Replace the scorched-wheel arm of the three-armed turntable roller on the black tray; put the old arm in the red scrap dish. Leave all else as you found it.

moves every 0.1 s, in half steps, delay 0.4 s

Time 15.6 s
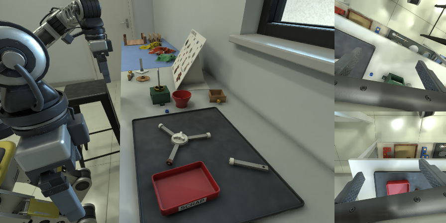C531 R459559295500600500456500590110e405518249 L441550399500600500456500590110e390508449

hold
B505500503
B518500510
B534501518
B546501524
R503502503 L503502503 B549501527
B545501525
B533501518
B516500508
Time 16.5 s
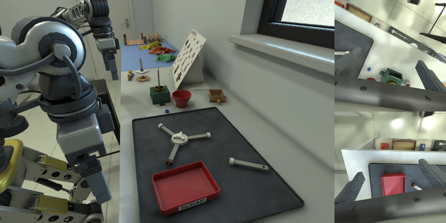C531 R470559303500600500453500588110e414518254 L448550407500600500453500588110e394507453

R497498497
hold
hold
hold
R500500500
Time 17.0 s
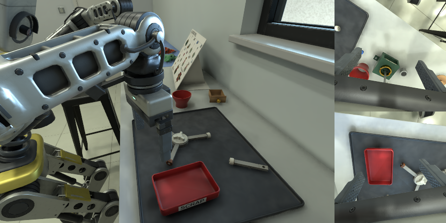C531 R489560320500600500447500585110e440518269 L461551422500600500447500585110e405508466

hold
hold
R512516533500544500490 L519518475487472490480
R526530564500588500479e540458540 L537536450475444481460
R532538580500604500500e544438557 L547546442467432480500
R532536580500606500490e543432569 L546544439464432483475
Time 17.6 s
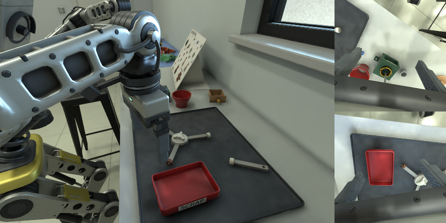C531 R488559319500600500447500585110e439518268 L460550421500600500447500585110e404508465

R530538581503606499500e542436577 L546542439458434485500
R532538582503606499489e541442586 L546542439455434488485
R532536580501606498500e543454591 L546540441453436494500
R532536580501606498490e553486577 L546540441450440497488
R532538580503606499500e559514563 L546540441446442500500
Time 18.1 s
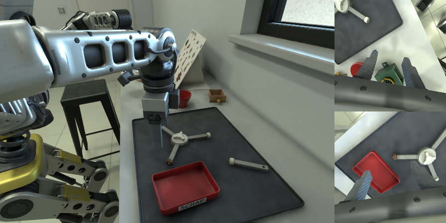C531 R495568336500600499524501597079e448507279 L470560408519596480415527545050e406511467

R530536575503598499500e556526553 L544540440444444501489
R519522549501562498500e536520534 L544538440442446505500
R508506518501524498500 L543538442441450508488
L540534445442456509500
L537532450445462508500
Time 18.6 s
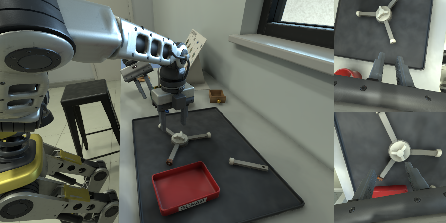C531 R504578357500600500594501535058e461499301 L482570392541580456409535478012e409519468

L528524464458474507500e518526482
L511512483479488504500
L503502497
hold
hold
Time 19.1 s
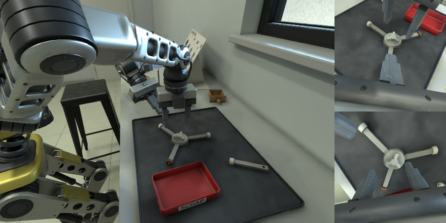C531 R505580361500600500599500517058e466502305 L493579378557557441426505433000e415525462

R505534498500502500500 L503528497
R509566495 L506554496
R507568494 L506560496
R503546497500502500460 L505548498
R500524500500502500460 L501538498
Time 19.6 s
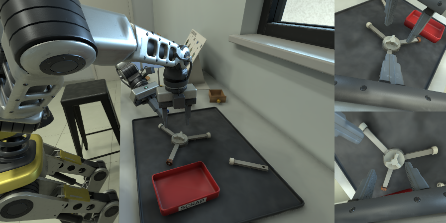C531 R505580361501600500599499517058e466502305 L494580377558554440428500430000e417528462

R500508500500500500460 L502530501
R500502500500500500468 L499526502
L499526504
hold
hold
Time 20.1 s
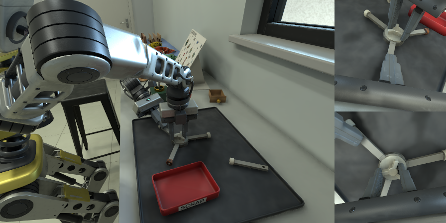C531 R506593361500600500599500515032e470506307 L495592375559553439428500431000e419538461

hold
hold
R503502499500450500500
R503502497500400500500
R504502495502380501500
R505502498502380501500
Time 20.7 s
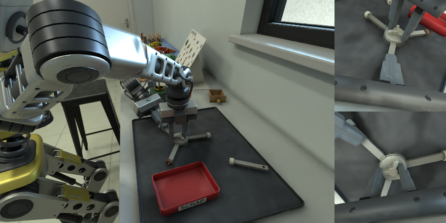C531 R506593360500600500599500515031e470506307 L495592376559552439428500431000e419541461

R505502498500380500500
R507502499500380500500
R506502500499380502500
R506502502499380502500
R506502502500380500500
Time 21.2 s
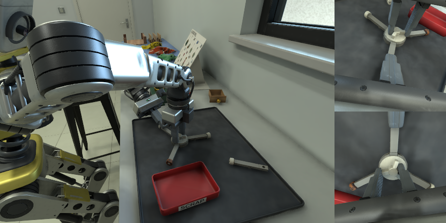C531 R507593359501600500549500587031e471511303 L495592376559552439428500431000e419541461

R505502504500378500500
R505502504499378502500
R502502505499380502500
R502502505500380500500
R501502507500378500500
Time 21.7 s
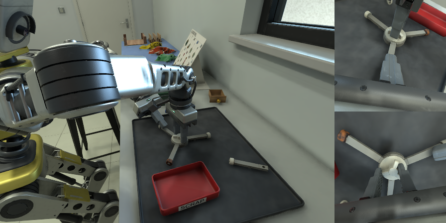C531 R509592359501600500444500583031e473516301 L495592376559552439428500431000e419541461

R500502506499380502500
R498502506499380502500
R498502506500380500500
R497502503500378500500e500500500
R497502503500378500500
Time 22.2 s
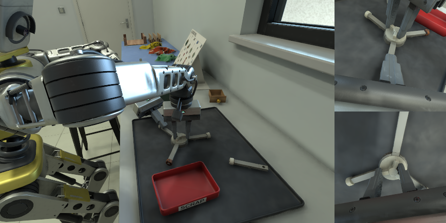C531 R509592361500600500401500485031e474519300 L495592376559552439428500431000e419541461

R495502502500380500500
R496502500500380500500e498496499
R496502499500384500500
R498502499500402500500
R498502499500426500527
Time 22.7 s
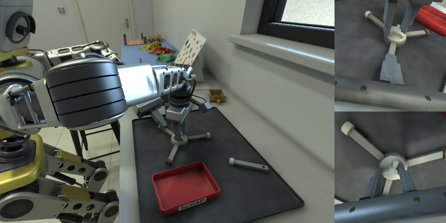C531 R508592362500600500470500405031e474520301 L495592376559552439428500431000e419541461

R501502498500460500500
R503502499500486500500
hold
R502502501500508500500
R505502498500550500500
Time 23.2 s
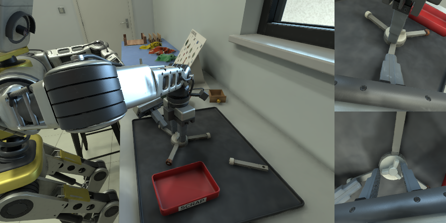C531 R507592362500600500553500415056e474520300 L495592376559552439428500431000e419541461

R507502492500594500500
R507500494502616501500
R503502499502620501500
R502502501500620500500
R502502501499620502500
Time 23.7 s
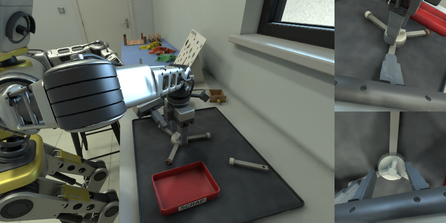C531 R507592361500600500533500406058e474520300 L495592376559552439428500431000e419541461

R503502499499622502500
R503502499500622500500
R502500501500620500500
R502500501500620500500
R502502501500620500500
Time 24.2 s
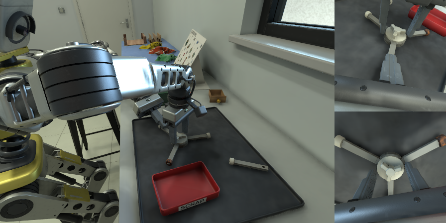C531 R508592361500600500430500428058e473517301 L495592376559552439428500431000e419541461

R500502500500620500500
R500502500502620501500
R503502499502620501500
R503502499499620502500
R502502501499620502500e497486514
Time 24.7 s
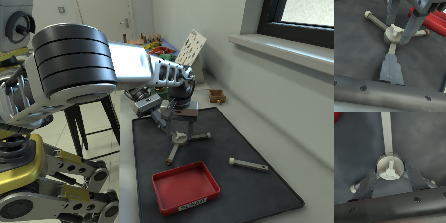C531 R508592361500600500405501531058e472512304 L495592376559552439428500431000e419541461

R502502501500620500500e499496504
R501502498500616500500e501502498
R500502496500598500500e499504491
R499502493500572500460
R499502493500540500460
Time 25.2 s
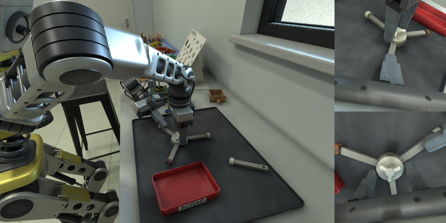C531 R507592361500600500486500599058e470507307 L495592376559552439428500431000e419541461

R501500498502514501460
R499502502502502501490
R501500503500498500490
R501500503500498500490
hold
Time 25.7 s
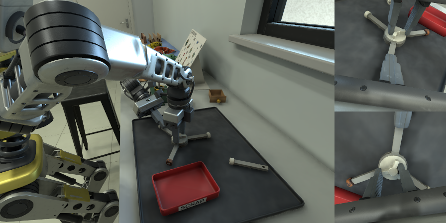C531 R507592359501600500550500587031e470506306 L495592376559552439428500431000e419541461

hold
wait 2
R502502501500454500500
R504500500499408502500
R506502500501388503500
R506502502502386501500
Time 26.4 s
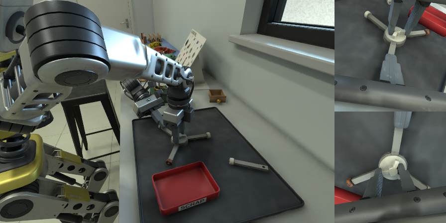C531 R507592359501600500550500587031e470506306 L495592376559552439428500431000e419541461

R506500502500388500500
R506500502500388500500
R505502504500388500500
R503502503500388500500
R503502503500388500500
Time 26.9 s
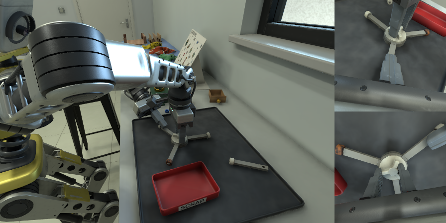C531 R508592359500600500469500595031e471511303 L495592376559552439428500431000e419541461

R503502503499388502500
R502502505499388502500
R500502504500388500500
R501502503500388500500
R501502503500388500500
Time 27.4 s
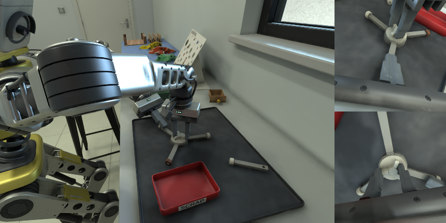C531 R509592360500600500402500522031e473516302 L495592376559552439428500431000e419541461

R499502502500390500500
R499502502500390500500
R500502500500388500500
R500502500500388500500
R500502500500388500500e499500497
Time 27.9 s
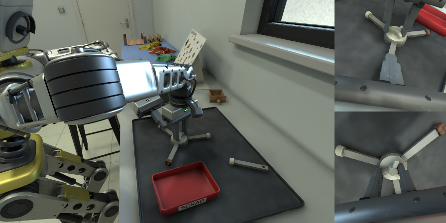C531 R508592362500600500431500427031e474519301 L495592376559552439428500431000e419541461

R501502498500392500500
R501502498500414500500
R501502498500440500527
R503502499500468500500
hold
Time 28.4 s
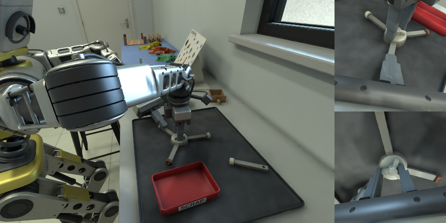C531 R507592362500600500526500404031e474520300 L495592376559552439428500431000e419541461

hold
hold
hold
hold
hold
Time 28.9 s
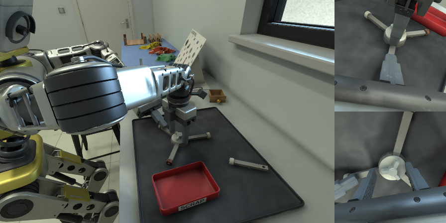C531 R507592362500600500560500420058e474521300 L495592376559552439428500431000e419541461

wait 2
R506502496500548500500
R507502492500598500500
R507502494500618500500
R503502497500620500500
R503502499500620500500
R502502501500620500500
R502502501500620500500
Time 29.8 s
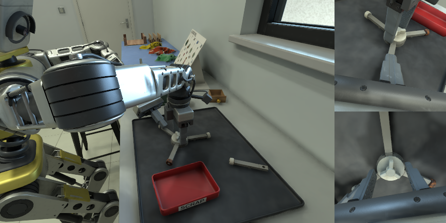C531 R508592361500600500518500402058e474520300 L495592376559552439428500431000e419541461

R502502501500620500500
R500502500502622501500
R502502501502622501500
R503502499499620502500
R503502499499620502500
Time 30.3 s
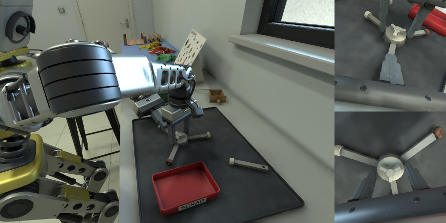C531 R508592361500600500420500440058e473516301 L495592376559552439428500431000e419541461

R502502501500620500500
R502502501500620500500
R502502501500620500500
R503502499500620500500
R502500501500620500500e499494504
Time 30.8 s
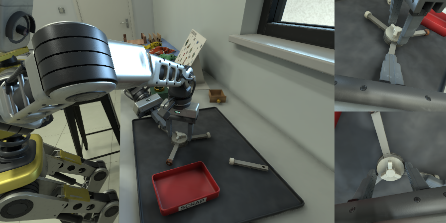C531 R508592361500600500411500545058e472511304 L495592376559552439428500431000e419541461

R502502501500620500500e501502498
R503502499502620501500e501502498
R501502498502620501500e499502497
R500502500499620502500e500500500
R502502501499620502500e501500503
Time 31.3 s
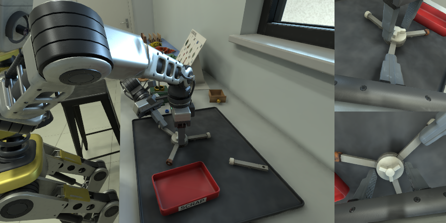C531 R508592361501600500501500600058e470506307 L495592376559552439428500431000e419541461

R508502501500614500500e500498504
R511502500500602500460
R509502499500564500460
R506500502500524500460
R504502500500504500490
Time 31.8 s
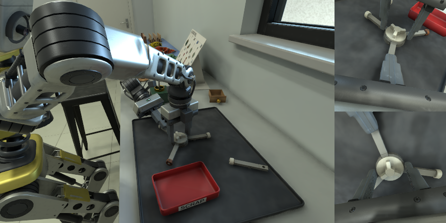C531 R508592361500600500590500544058e471507307 L495592376559552439428500431000e419540461

R504502500500498500490
R504502500500498500490
hold
hold
hold
hold
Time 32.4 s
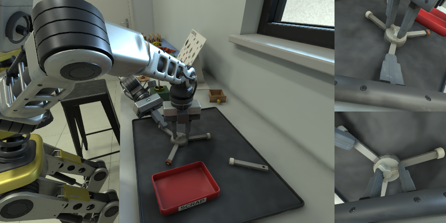C531 R509592361500600500600500507031e470505309 L495592376559552439428500431000e419541461

R502502501501452498500
R500502504501406498500
R500502504500388500500
R500502504500386500500
R499502502500386500500
R499502502500386500500
R499502502500386500500
R500502500500386500500
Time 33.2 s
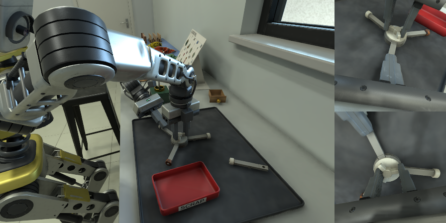C531 R509592361500600500582500557031e472509307 L495592376559552439428500431000e419541461

R498502499500386500500
R499502497500386500500
R499502497502386501500
R499502497500386500500
R500502496500386500500
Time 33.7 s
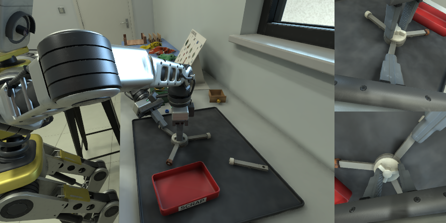C531 R507592362500600500491500600031e473514304 L495592376559552439428500431000e419541461

R501502496502386501500
R501502496500386500500
R501502496500386500500
R503502497502384501500
R503502497502384501500e502518490
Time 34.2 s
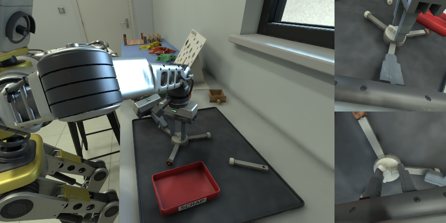C531 R506592361500600500409500541031e473517300 L495592376559552439428500431000e419541461

R503502497500386500500
R505502498500386500500e500500500
R504502500499386502500
R504502500499386502500
R504502501500386500500
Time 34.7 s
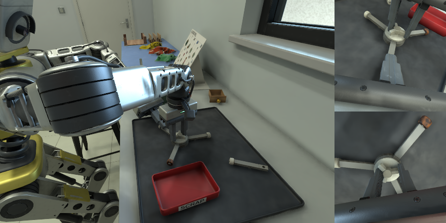C531 R507592360500600500419500441031e473521298 L495592376559552439428500431000e419541461

R504502501500390500500
R504502501499410502500
R502504501499438502527
R500502500499468502500
R500502500500488500500
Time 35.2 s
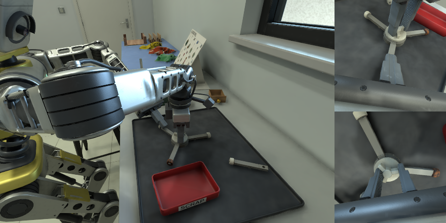C531 R508592359501600500511500401031e474522298 L495592376559552439428500431000e419541461

hold
hold
hold
R499502504499550502500e499486508
R497502507501600503500
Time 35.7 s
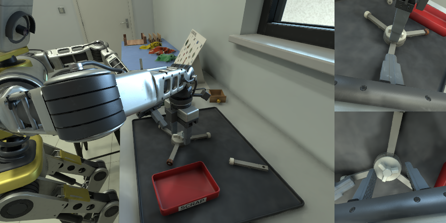C531 R508592359500600500557500418058e474522298 L495592376559552439428500431000e419541461

R499502508500620500500
R501502503500620500500
R502502501500620500500
R502502501500620500500
R500502500500620500500
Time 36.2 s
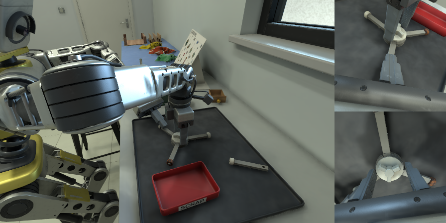C531 R508592361500600500514500401058e474520299 L495592376559552439428500431000e419541461

R503502499500620500500
R501502498499620502500
R502502501500620500500
R502502501500620500500
R502502501502620501500
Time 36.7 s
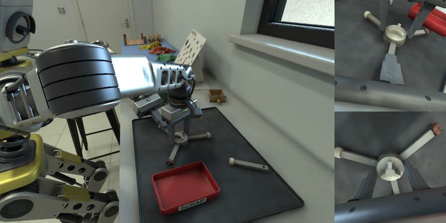C531 R508592361501600500418501443058e473516301 L495592376559552439428500431000e419541461

R503502499502620501500
R503502499500620500500
R502502501499620502500
R502500501499620502500
R503500499500622500500e496486511
